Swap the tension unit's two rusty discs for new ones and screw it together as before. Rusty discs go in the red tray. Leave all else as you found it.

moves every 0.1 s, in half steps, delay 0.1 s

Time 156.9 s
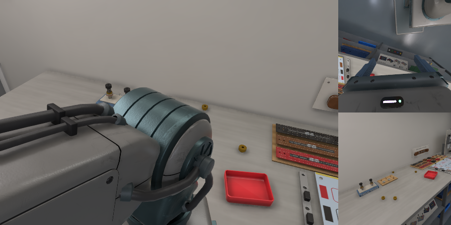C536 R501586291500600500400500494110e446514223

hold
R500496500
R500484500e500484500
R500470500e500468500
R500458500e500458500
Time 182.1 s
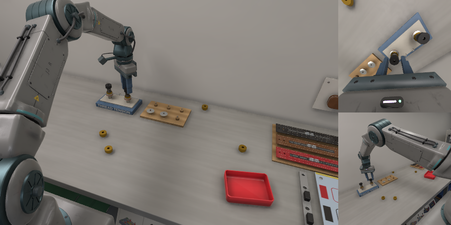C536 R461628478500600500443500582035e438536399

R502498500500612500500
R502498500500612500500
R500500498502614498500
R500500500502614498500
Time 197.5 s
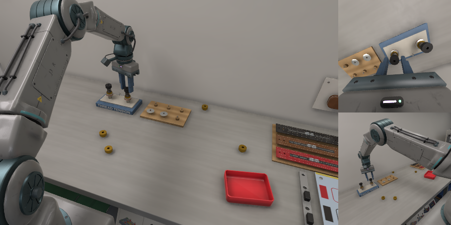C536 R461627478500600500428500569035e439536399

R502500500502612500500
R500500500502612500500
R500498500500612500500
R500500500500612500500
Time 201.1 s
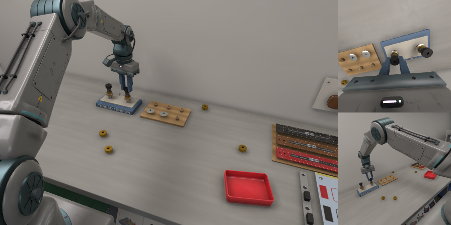C536 R460627477500600500408500540024e442534398

R502500504500386500500
R500500504502388500500
R500500502500388502500
R500500502500412502500
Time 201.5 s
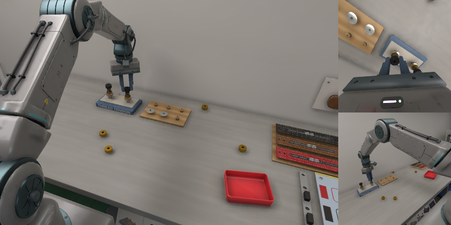C536 R461627477500600500409500458024e447534397

R498500502500456500500
R498500502
hold
hold
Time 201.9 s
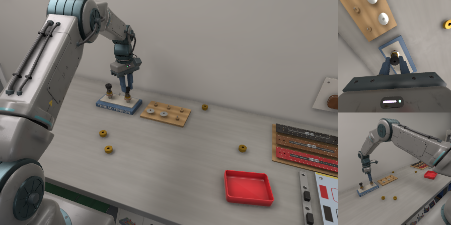C536 R461627477501600500433500426024e450534397

R498490502
R502480502
R518472502
R536472500500504500500
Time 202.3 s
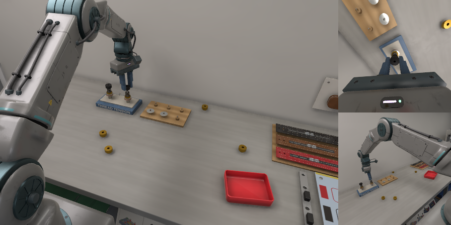C536 R461624478501600500433500426024e450533397

R538480498500516502500
R530490499500528500500
R528496499500534500500
R530498499500536500500
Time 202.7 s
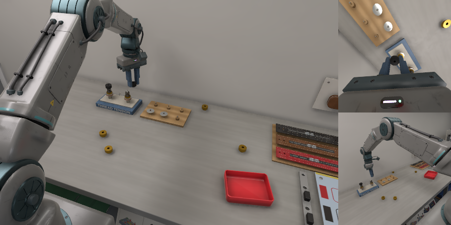C536 R468620478500600500423500436024e453533396

R536498500500536500500
R540500500500536500500
R540500500500536500500
R538500500500536498500
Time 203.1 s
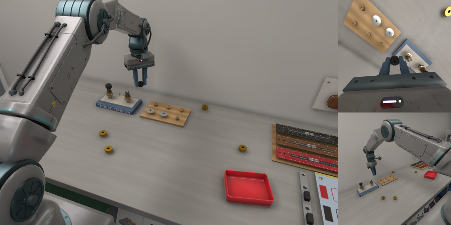C536 R477620478500600500409500459024e455535396

R534504500500534498500
R532508499500534500500
R530510499500534500500
R532514499500530500500
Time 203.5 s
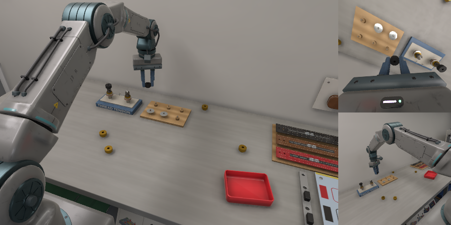C536 R484621477500600500401500484024e458538397

R532528499500518500500
R530540499
R520536500
R508524499
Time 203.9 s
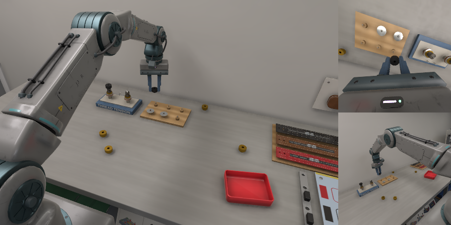C536 R490626477500600499400500495024e461543398

R502512500
hold
R500502500
hold
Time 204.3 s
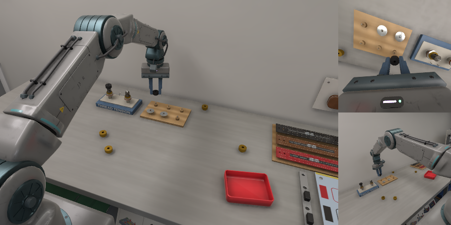C536 R491630477500600500400500495024e462545399

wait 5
R500508498
R500518498
R502530498
R502536498
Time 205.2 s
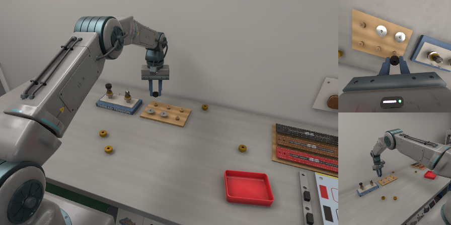C536 R491633477500600499400500495024e462545399

R500536498
R500528500
R500520502
R500516500
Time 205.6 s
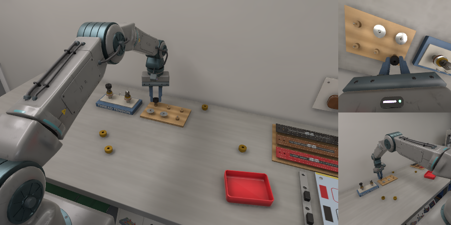C536 R491640477500600500400500495024e462549400

R500512498
R500506500
R500502500
hold
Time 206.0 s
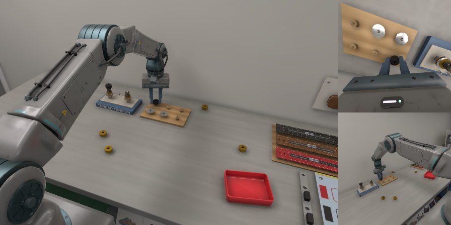C536 R491642477500600500400500495024e463551401

hold
hold
R500500500500500500518
hold
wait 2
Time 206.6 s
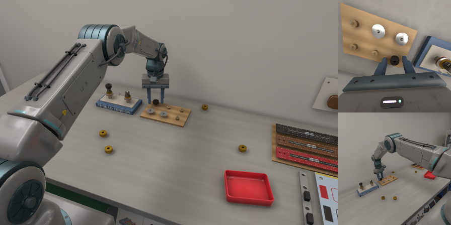C536 R491642477500600500400500495042e463550401

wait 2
R500492500
R500480500
R498460500
R496444500
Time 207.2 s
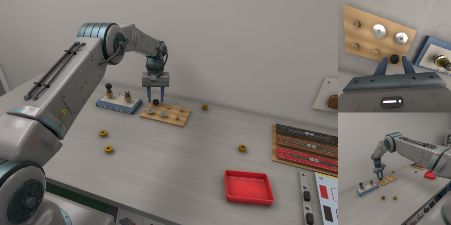C536 R491639477500600500400500495042e462549400

R484428500
R466422500
R439432502
R419454501500500500500
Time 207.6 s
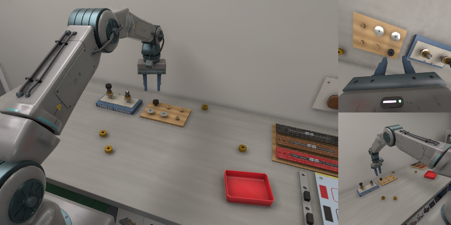C536 R486624477500600500400500495042e460541398

R409478502
R409496502
R424510500
R444518500
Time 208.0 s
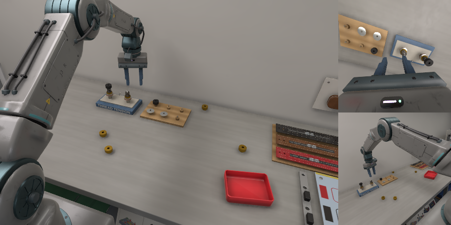C536 R467620478500600500400500495042e450533396

R468518501
R486514501e485504504
R496508500
R498504500
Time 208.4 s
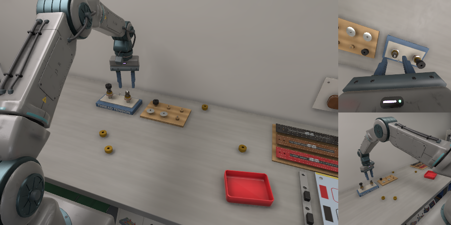C536 R461623478500600500400500495042e445533397

hold
hold
hold
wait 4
R502512498
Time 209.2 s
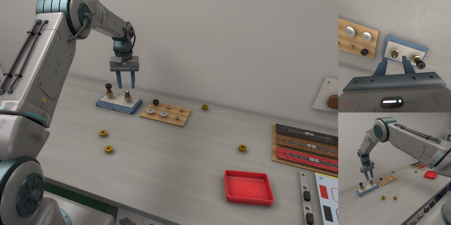C536 R461624478500600500400500495042e445533397

R502524498
R500538498
R500546500
R500542500
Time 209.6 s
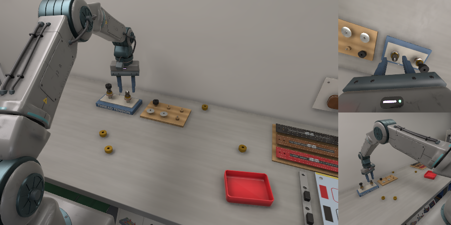C536 R461630477500600500400500495042e445535398

R500532500
R500518500
R500510500
hold
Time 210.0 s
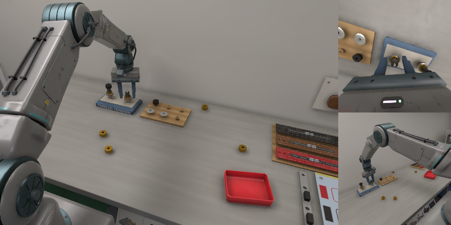C536 R461636477500600500400500495042e445539400

hold
R500498500500500500481
hold
hold
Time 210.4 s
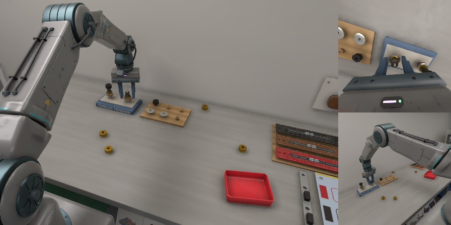C536 R461636478500600500400500495029e445539400

hold
hold
R500500500500500500494
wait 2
R500492500
R500480500
R500468500
R500462498
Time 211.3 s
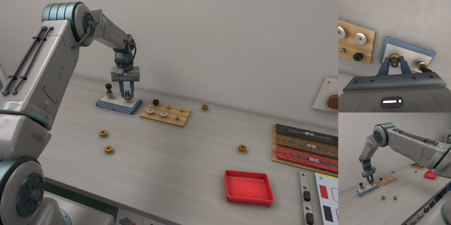C536 R461635478500600500400500495029e445538400

R500460500
R504460500
R522460498
R545462495
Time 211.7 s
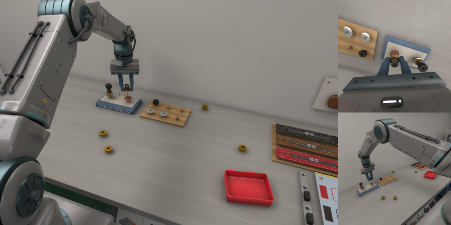C536 R461626478500600500400500495029e445534398

R572474490
R594486488
R604494489
R606500487
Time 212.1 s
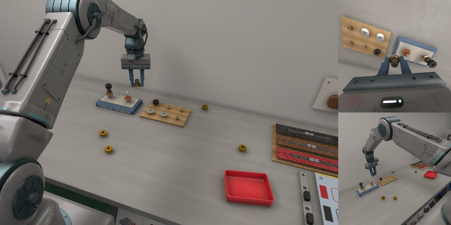C536 R475620476500600500400500495029e452533396

R606506487
R600514489
R579530490
R553538494
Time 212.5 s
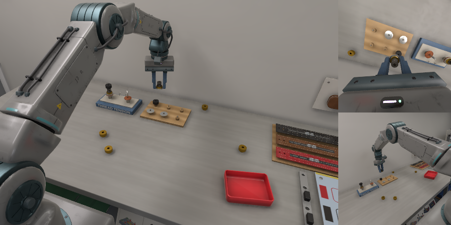C536 R495621473500600500400500495029e465538396

R528532497
R510522499
R502512500
R500506500
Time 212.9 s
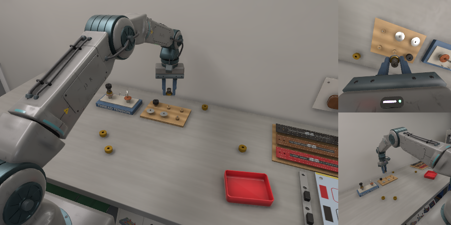C536 R505628472500600500400500495029e469544396

R500502500
hold
R500500500
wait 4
R500510500
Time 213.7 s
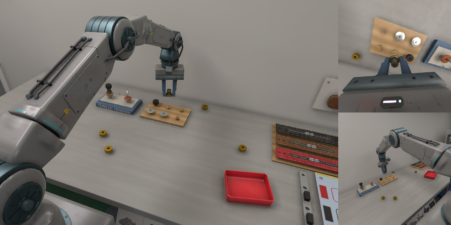C536 R505629472500600500400500495029e469545396

R500520500
R500536500
R500546500
R500544500
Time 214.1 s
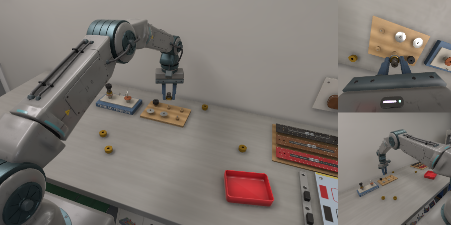C536 R505635472500600500400500495029e469547397

R500534500
R500524500
R500520500
R500512500
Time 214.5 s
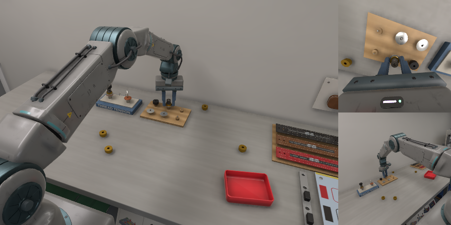C536 R505642472500600500400500495029e470551398

R500506498
R500502498
hold
hold
R500500500500500500513
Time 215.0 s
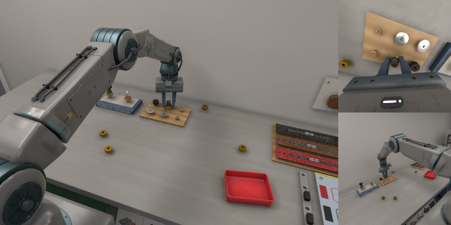C536 R505643472500600500400500495029e470552399

hold
hold
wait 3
R500490500
R500478500
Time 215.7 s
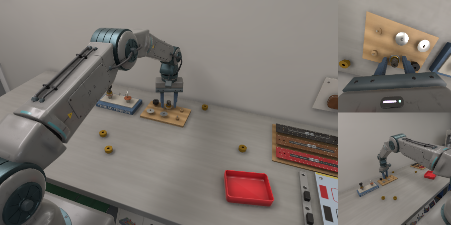C536 R505643472500600500400500495042e470552399

R500460500
R498444500
R488428501
R474420503
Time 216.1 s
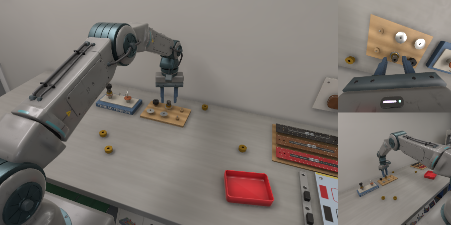C536 R505635472500600500400500495042e470548397

R445428506
R419446509
R400470511
R394490513
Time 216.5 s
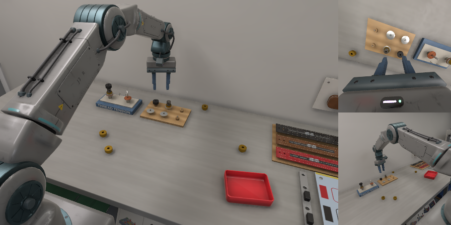C536 R494621474500600500400500495042e463537395

R392500513e437482503
R396504511e439486504
R411510509e451494505
R433514507
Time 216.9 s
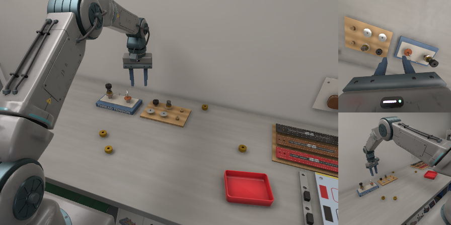C536 R474619476500600500400500495042e450532396

R459516506
R477516504
R492512501
hold
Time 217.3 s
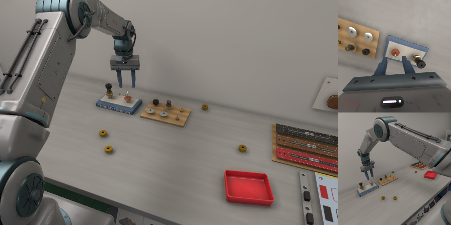C536 R461623478500600500400500495042e445533397

R502502498
hold
R500500500
hold
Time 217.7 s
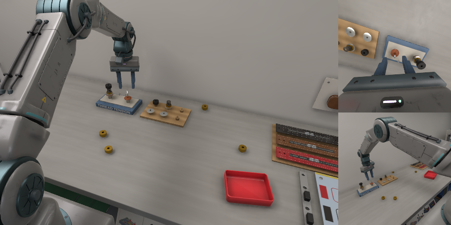C536 R461624477500600500400500495042e445533397

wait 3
R500508500
R500516500
R500530498
R500540498
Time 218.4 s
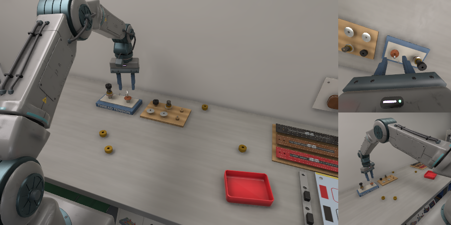C536 R461625477500600500400500495042e445534398

R500544500
R500540500
R500530500
R500518500
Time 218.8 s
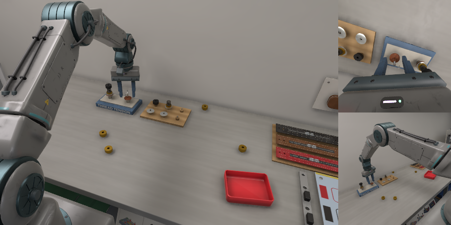C536 R461635477500600499400500495042e445538400

R500510500
R500506500
hold
hold
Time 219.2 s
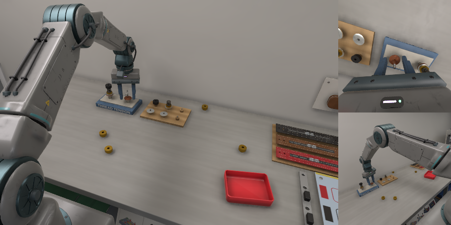C536 R461637477500600500400500495042e445540400

R500500500500500500481
hold
hold
hold
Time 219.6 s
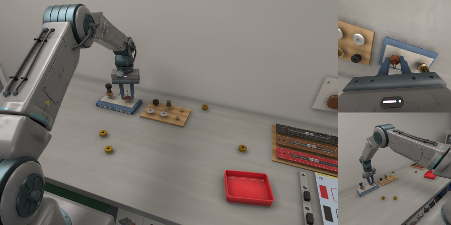C536 R461637477500600500400500495029e445540400

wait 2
R500490500
R500480500
R500466500
R502460500
R500464500
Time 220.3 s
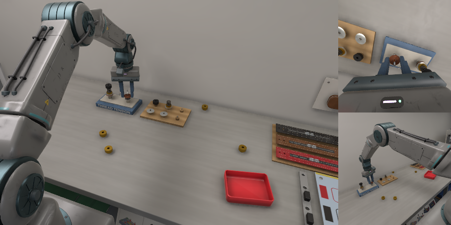C536 R461633477500600500400500495029e445538399

R500474500
R500484500
hold
R500496500
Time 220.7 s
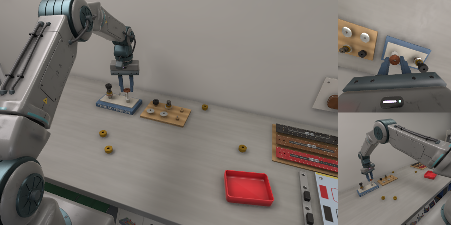C536 R461628477500600500400500495029e445535398

hold
hold
hold
R502490500
R504480496
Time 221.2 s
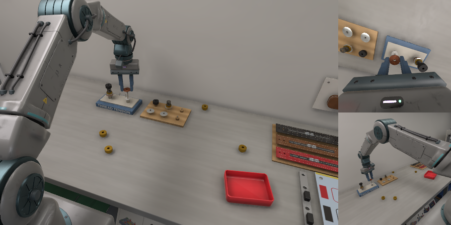C536 R461627477500600500400500495029e445535398

R518470482
R532468465500502500500
R543476456500510500500
R550486449500520500500
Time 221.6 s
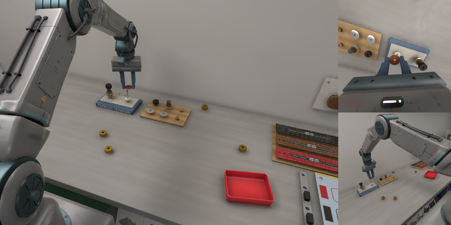C536 R464621474500600500400500496029e446529395

R561494440500526500500
R570498429500528500500
R575500423500526500500
R577498424500526500500
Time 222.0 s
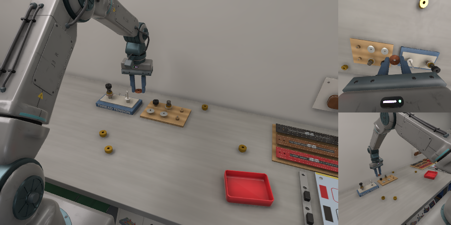C536 R477620461500600500401500513029e451520388

R577498424498524500500
R577500424498524500500
R577500422500524500500
R575498421500526500500
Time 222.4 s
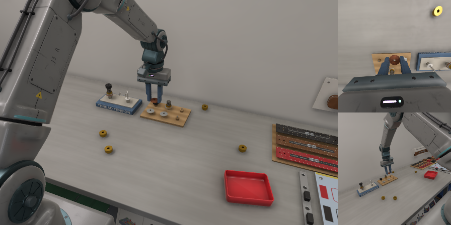C536 R491620447500600500404500529029e457513381

R575498423500526500500
R577500424500524500500e525488476
R577500424500524500500e527490477
R575500423498524500500
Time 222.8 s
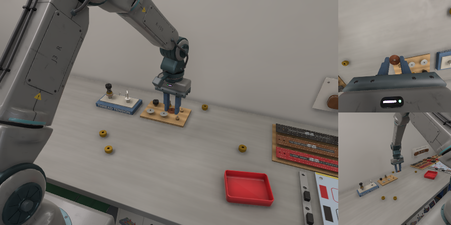C536 R510620428500600500412500548029e464509374

R577500424498524500500
R577500424500524500500
R577498422500526498500
R575498421500526498500
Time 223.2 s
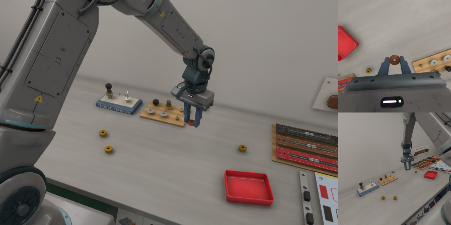C536 R526620412500600500423500563029e471508369

R574500425500524500500
R577500424500524500500
R577500424500524500500
R575500423500524500500
